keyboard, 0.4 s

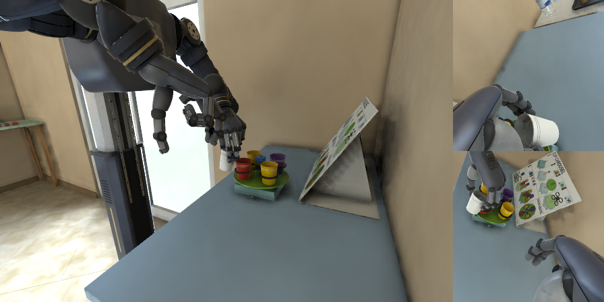R -68 92 355, 0 100 0, 85 0 53, 70, tips 15 4 124, 24 89 125, 6 89 125, -10 40 66, -21 39 60. L -4 204 603, 4 100 2, -40 0 92, 40, tips 14 -19 124, 24 -74 125, 7 -74 125, -10 -43 56, -22 -42 51. Base. Camera 336, -1 30 95, 100 4 0

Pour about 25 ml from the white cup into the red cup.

L> d3 f5 w1 k5 j14 x15 thumb 1 0 0 middle -1 1 0
